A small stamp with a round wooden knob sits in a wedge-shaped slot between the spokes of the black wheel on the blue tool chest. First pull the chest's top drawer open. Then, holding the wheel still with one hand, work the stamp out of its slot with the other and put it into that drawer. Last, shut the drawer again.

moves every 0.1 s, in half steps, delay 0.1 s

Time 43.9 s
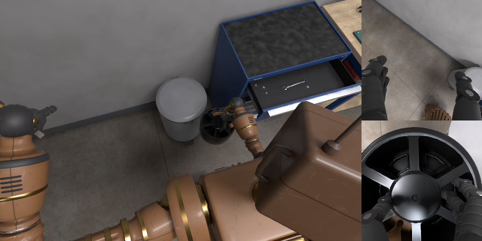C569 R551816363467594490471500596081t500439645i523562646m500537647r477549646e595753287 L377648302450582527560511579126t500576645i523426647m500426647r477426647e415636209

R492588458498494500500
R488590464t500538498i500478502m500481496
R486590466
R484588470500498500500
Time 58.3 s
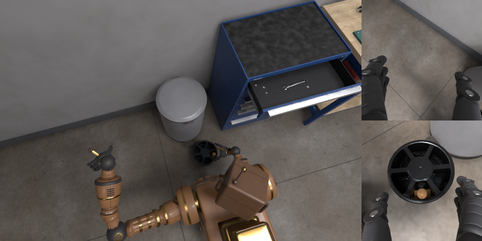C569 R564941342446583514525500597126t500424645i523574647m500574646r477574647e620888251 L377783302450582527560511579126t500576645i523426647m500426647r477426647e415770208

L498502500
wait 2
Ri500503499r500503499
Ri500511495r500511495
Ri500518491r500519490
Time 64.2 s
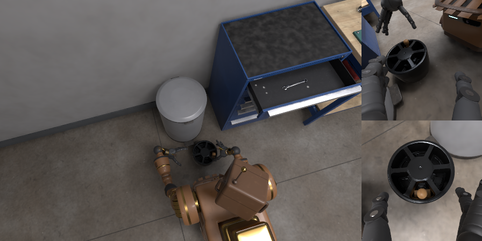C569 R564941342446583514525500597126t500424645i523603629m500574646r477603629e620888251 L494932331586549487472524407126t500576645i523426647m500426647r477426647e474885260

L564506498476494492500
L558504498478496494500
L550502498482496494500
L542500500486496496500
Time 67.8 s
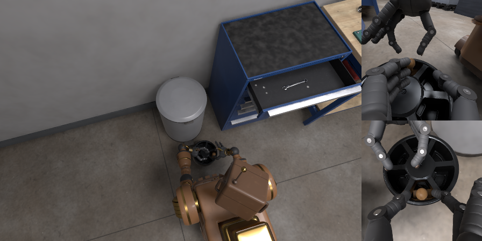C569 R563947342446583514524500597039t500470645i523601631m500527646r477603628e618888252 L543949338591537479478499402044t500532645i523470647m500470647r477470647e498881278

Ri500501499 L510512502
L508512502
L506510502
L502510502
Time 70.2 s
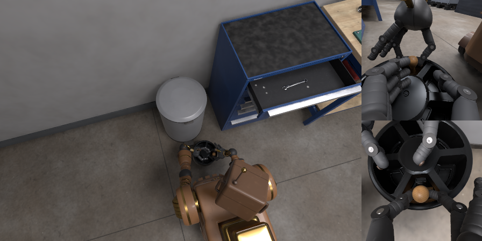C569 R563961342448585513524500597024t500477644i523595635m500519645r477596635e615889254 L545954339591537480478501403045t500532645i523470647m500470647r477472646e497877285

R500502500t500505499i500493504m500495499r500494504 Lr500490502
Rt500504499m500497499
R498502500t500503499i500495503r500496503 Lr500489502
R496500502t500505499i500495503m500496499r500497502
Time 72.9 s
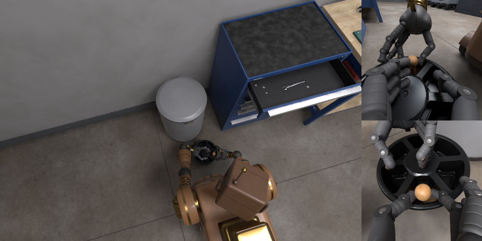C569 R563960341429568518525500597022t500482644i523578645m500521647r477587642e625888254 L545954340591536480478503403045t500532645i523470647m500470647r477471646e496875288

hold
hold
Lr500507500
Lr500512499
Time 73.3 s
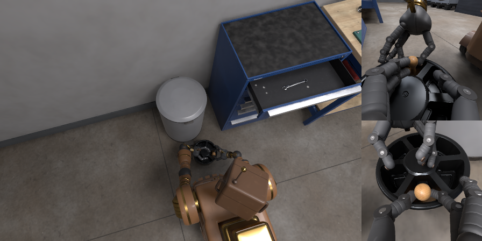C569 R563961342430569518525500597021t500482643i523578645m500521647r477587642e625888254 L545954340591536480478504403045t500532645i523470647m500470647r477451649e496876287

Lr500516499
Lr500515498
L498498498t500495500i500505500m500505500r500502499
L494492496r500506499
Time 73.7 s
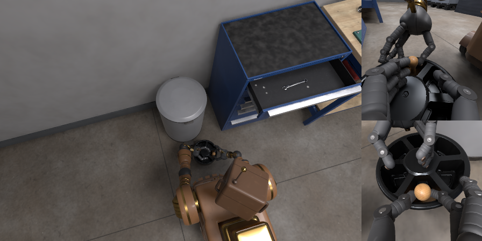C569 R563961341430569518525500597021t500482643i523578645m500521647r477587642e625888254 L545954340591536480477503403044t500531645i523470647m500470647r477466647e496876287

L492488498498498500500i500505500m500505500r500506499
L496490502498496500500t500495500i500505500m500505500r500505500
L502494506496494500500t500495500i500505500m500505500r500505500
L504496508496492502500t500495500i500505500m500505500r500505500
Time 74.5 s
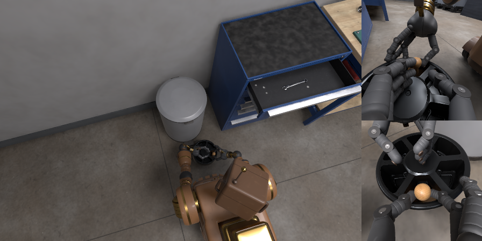C569 R563961341430569518525500597021t500482643i523578645m500521647r477587641e625888254 L545952342592536487487498401020t500520645i523482647m500482647r477476647e498879281

L504498508496492502500t500495500i500505500m500505500r500505500
L504498508496492502500t500496500i500505500m500505500r500505500
L504498508496492502500t500496500i500505500m500505500r500505500
L504498506496492500500t500496500i500505500m500505500r500505500
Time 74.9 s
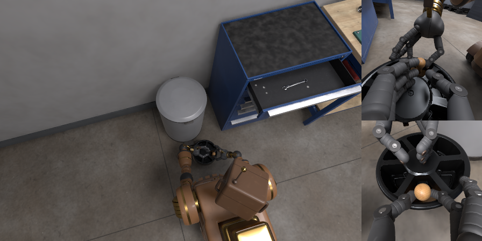C569 R563961341430569518525500597021t500482643i523578645m500521647r477587641e625888254 L546951344592537491493495400010t500515645i523488647m500488647r477482647e499881279

L502498506496492500500t500496500i500505500m500505500r500505500
Lt500496500i500505500m500505500r500505500
L502500502t500496500i500505500m500505500r500505500
L502504502t500496500i500504500m500504500r500505500
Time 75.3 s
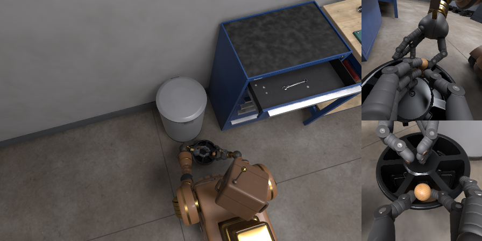C569 R563961341430569518525500597021t500482643i523578645m500521647r477587641e625888254 L546951345593537494496493400000t500511645i523493647m500493647r477488647e499881278

L504508500t500496500r500505500
L504510500t500495500r500505500
L504508502r500505500
L502508502t500497498i500502499m500503498r500501499
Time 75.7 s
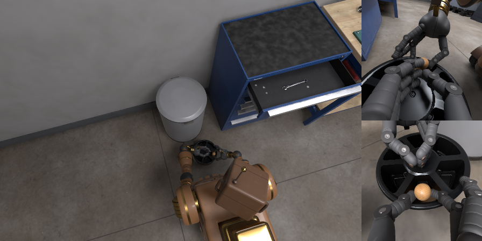C569 R563961341430569518525500597021t500482643i523578645m500521647r477587641e625888254 L547953345593537494496493400000t500508645i523496647m500494648r477493647e499880281

L502508500t500496498m500504498r500501499
hold
hold
R502490498500498502500
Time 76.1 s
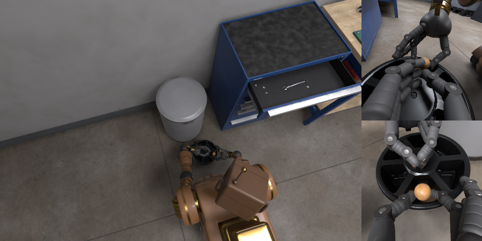C569 R563961341430569518525500597021t500482643i523578645m500521647r477587641e625888254 L547954345593537494496493400000t500508645i523497646m500494647r477495645e498879282

R502484498 L500506498
R502478500502498504500 L498508498r500499501
R504474502 L498510496
R514478500502498504500
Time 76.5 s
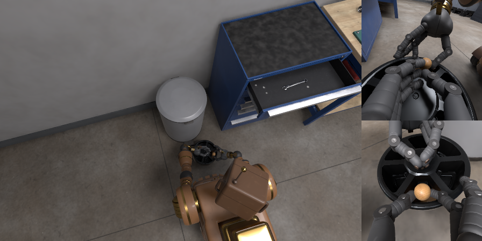C569 R564960341429568517524501597022t500481644i523578645m500520647r477587641e626888254 L548953346593536494496493400000t500508645i523497646m500494647r477499643e498878283

R518480500 L496514494
R496480506 Lt500497499
R476480512
R496480506 Lm500503499
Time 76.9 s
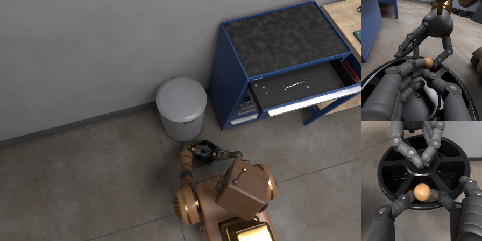C569 R563959340429568517524501597022t500481644i523578645m500520647r477587641e625888254 L547953346593536494496493400000t500508645i523497646m500494647r477502642e498878283

R520484502
R502484506
R480482510
R496480506
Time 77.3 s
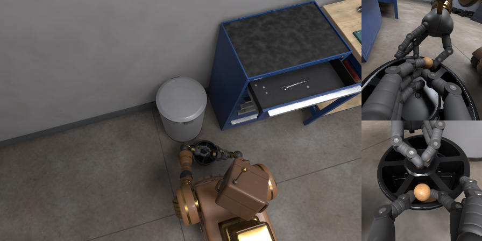C569 R563959341429568517524501597022t500481644i523578645m500520647r477587641e625888254 L547953346593536494496493400000t500508645i523497646m500493647r477502642e498878283

R520484502
R502484504
R480482510
R496482506 Lt500498499
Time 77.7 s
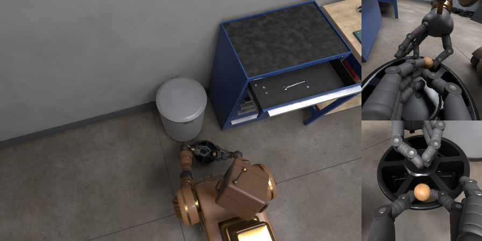C569 R563959341428568517524501597022t500481644i523578645m500520647r477587641e625888254 L547953346593537494496493400000t500508645i523497646m500493647r477502641e498878283

R520484502
R502484504
R480482510
R496482506
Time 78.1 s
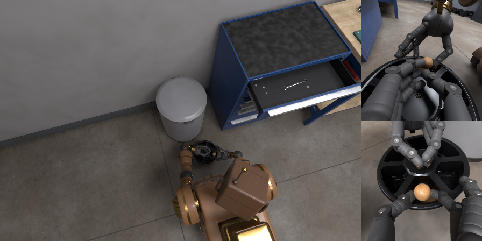C569 R563959341428568517523501597022t500481644i523578645m500520647r477587641e625888254 L547953346593537494496493400000t500508645i523497646m500493647r477503641e498878283

R520484502
R504484504
R480482510
R496482506
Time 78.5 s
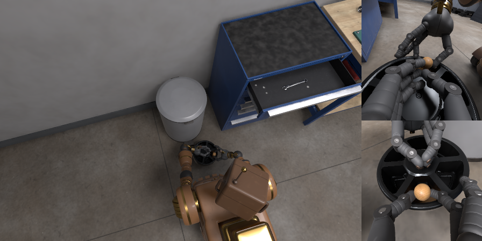C569 R563959341428568517523501597022t500481644i523578645m500520647r477587641e625888254 L547953346593537494496493400000t500508645i523497646m500493647r477503641e498878283

R520484500
R504486504
R480484510
R496482506
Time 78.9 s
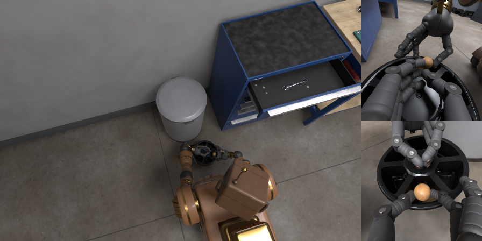C569 R563959341428568517523501597022t500481644i523578645m500520647r477587641e625888254 L547953346593537494496493400000t500508645i523497646m500493647r477503641e498878283

R520484500
R504486504
R480484508
R496482506
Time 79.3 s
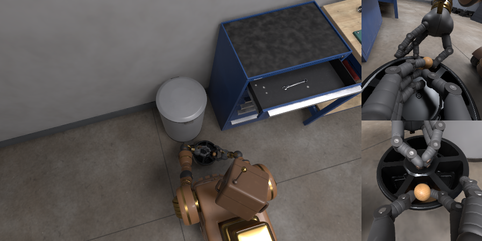C569 R563959341428568517523501597022t500481644i523578645m500520647r477587641e625888254 L547953346593537494496493400000t500508645i523497646m500493647r477503641e498878283

R520484500
R504486504
R482484508
R498484506
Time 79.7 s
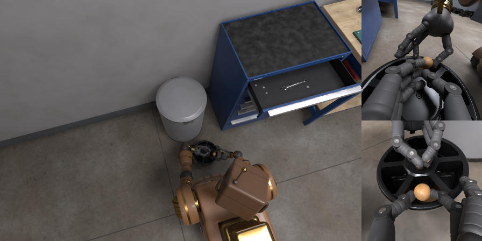C569 R563959341428568517523501597022t500481644i523578645m500520647r477587641e625888254 L547953346593537494496493400000t500508645i523497646m500493647r477503641e498878283

R520486500
R504486504
R480484508
R498484504
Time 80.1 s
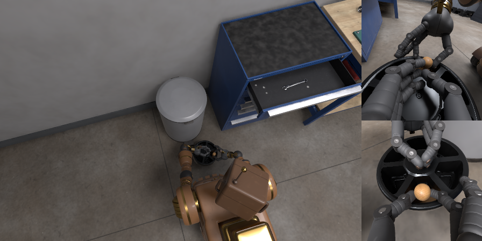C569 R563959341428568517523501597022t500481644i523578645m500520647r477587641e625888254 L547953346593537494496493400000t500508645i523497646m500493647r477503641e498878283

R520486500
R504486504
R482484508
R498484504
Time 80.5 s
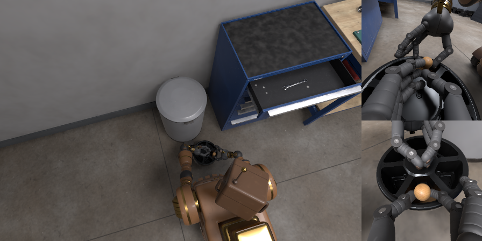C569 R563959341428568517523501597022t500481644i523578645m500520647r477587641e625888254 L547953346593537494496493400000t500508645i523497646m500493647r477503641e498878283

R520486498
R504486502
R482484508
R498484504
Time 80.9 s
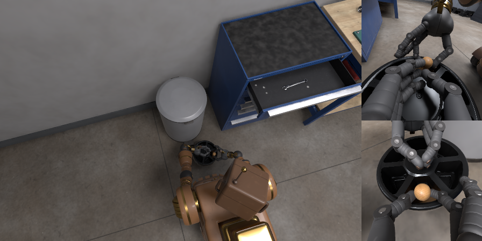C569 R563959341428568517523501597022t500481644i523578645m500520647r477587641e625888254 L547953346593537494496493400000t500508645i523497646m500493647r477503641e498878283

R522486498
R516488500
R498486504
R494484504
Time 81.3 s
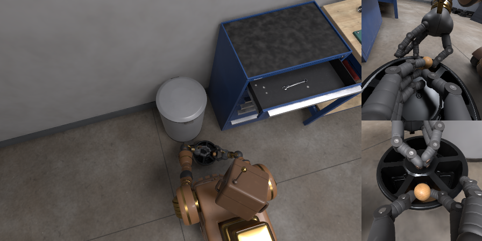C569 R564959341428567517523501597022t500481644i523578645m500520647r477587641e627887254 L548953346593536494496493400000t500508645i523497646m500493647r477502642e498878283

R496486504
hold
hold
R510486500
R516484500 L496518490
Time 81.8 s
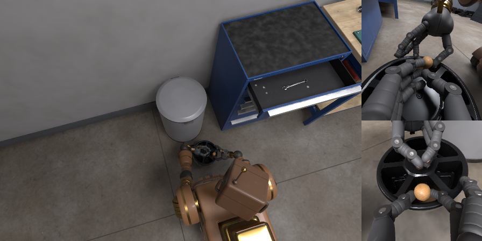C569 R564958341428567517523501597022t500481644i523578645m500520647r477587641e627887254 L548953346593536494496493400000t500508645i523497646m500493647r477503642e498878283

R492484504
R472482510
R496484504
R524486500 L502518488498500502500
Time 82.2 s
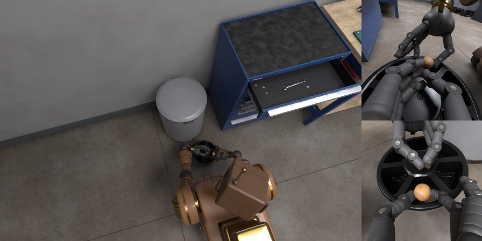C569 R563958341428567517523501597022t500481644i523578645m500520647r477587641e625888254 L547953347593537494496493400000t500508645i523497646m500493647r477504640e498878283

R504486504
R478484508 L496518490
R496484504
R524486498 L502518486
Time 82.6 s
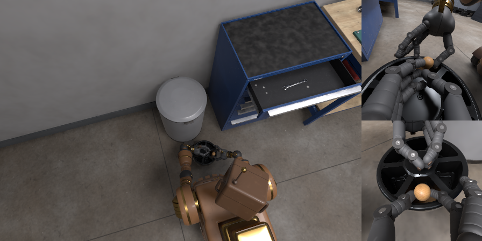C569 R563958341428568517523501597022t500481644i523578645m500520647r477587641e625888254 L547953347593537494496493400000t500508645i523497646m500493647r477504640e498878284

R504486504
R478482508
R496482504
R524486500
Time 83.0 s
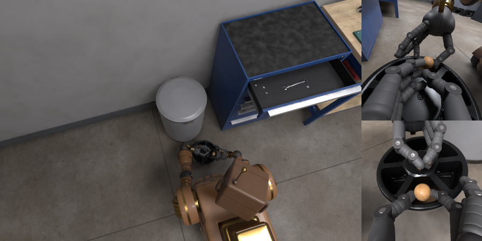C569 R563958341428567517523501597022t500481644i523578645m500520647r477587641e625888254 L547953347593537494496493400000t500508645i523497646m500493647r477504640e498878283

R506486504
R478484508
R496484504
R524486498
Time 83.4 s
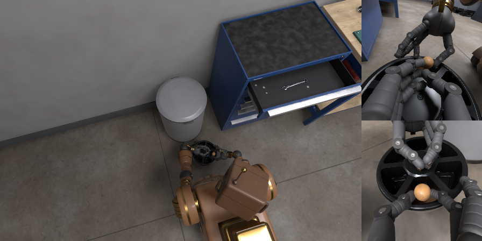C569 R563958341428567517523501597022t500481644i523578645m500520647r477587641e625888254 L547953347593537494496493400000t500508645i523497646m500493647r477504640e498878283

R506486502
R478484508
R496484504
R524486500
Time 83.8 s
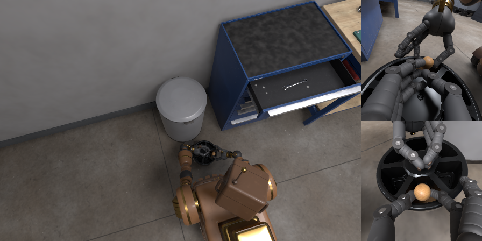C569 R563958341428567517523501597022t500481644i523578645m500520647r477587641e625888254 L547953347593537494496493400000t500508645i523497646m500493647r477504640e498878283

R506486504
R480484508
R498484504
R524486498
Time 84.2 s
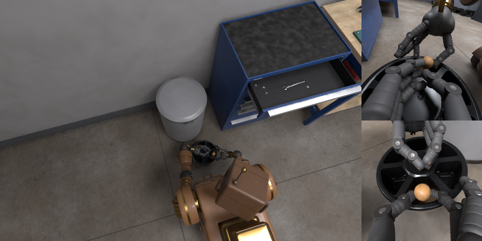C569 R563958341428567517523501597022t500481644i523578645m500520647r477587641e625888254 L547953347593537494496493400000t500508645i523497646m500493647r477504640e498878283

R504486502
R478484508
R498484504
R524486498
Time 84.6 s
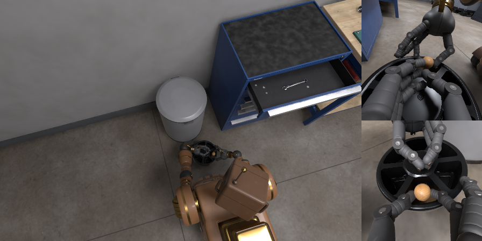C569 R563958341428567517523501597022t500481644i523578645m500520647r477587641e625888254 L547953347593537494496493400000t500508645i523497646m500493647r477504640e498878283

R506486502
R478484508
R498484504
R524486498
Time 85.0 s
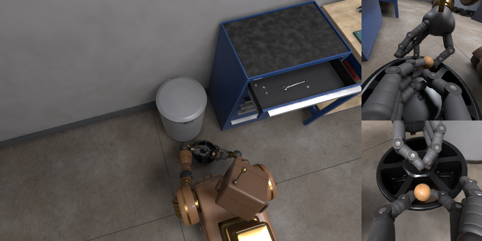C569 R563958341428567517523501597022t500481644i523578645m500520647r477587641e625888254 L547953347593537494496493400000t500508645i523497646m500493647r477504640e498878283

R506488502
R480486508
R498484504
R524486498
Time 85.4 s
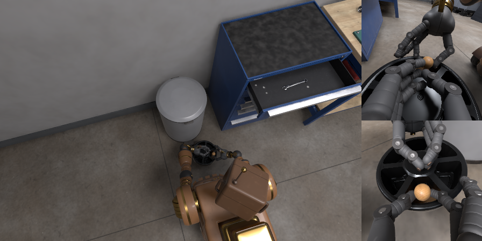C569 R563958341428567517523501597022t500481644i523578645m500520647r477587641e625888254 L547953347593537494496493400000t500508645i523497646m500493647r477504640e498878283

R504488502
R478486508
R498484504
R524486498
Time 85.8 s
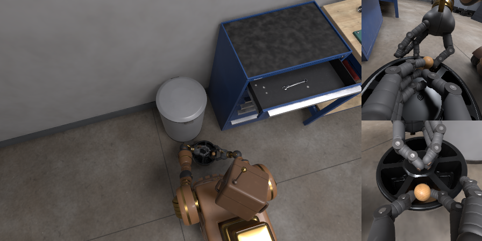C569 R563958341428567517523501597022t500481644i523578645m500521647r477587641e625888254 L547953347593537494496493400000t500508645i523497646m500493647r477504640e498878283

R506488502
R484472506
R502470502
R526480498
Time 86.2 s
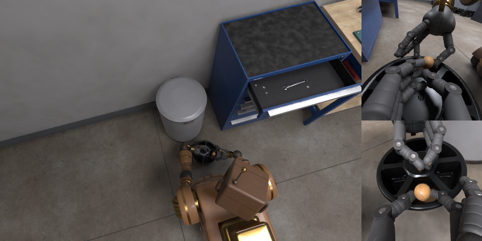C569 R563957341428567517523501597022t500481644i523578645m500520647r477587641e626887254 L547953347593537494496493400000t500508645i523497646m500493647r477506639e498878283

R508484502
R482480508
R500478504
R526484498
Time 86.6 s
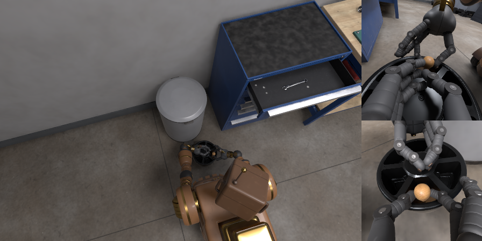C569 R563957341428567517523501597022t500481644i523578645m500520647r477587641e626887253 L547953347593536494496493400000t500508645i523497646m500493647r477506639e498878283

R508484502
R482480508
R500480504
R526484498
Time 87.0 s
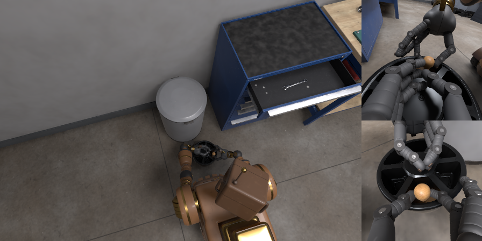C569 R563957341428567517523501597022t500480644i523578645m500520647r477587641e626887253 L547953347593536494496493400000t500508645i523497646m500493647r477506639e498878283

R506486502
R480482508
R500480504
R526484498
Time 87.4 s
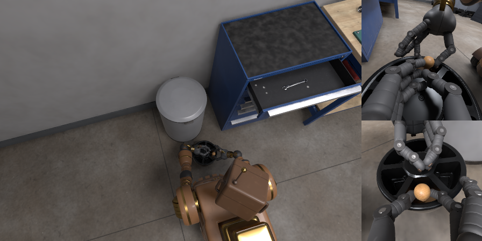C569 R563957341428567517523501597022t500480644i523578645m500520647r477587641e626887253 L547953347593537494496493400000t500508645i523497646m500493647r477506639e498878283

R508486502
R482482508
R500480504
R526484498
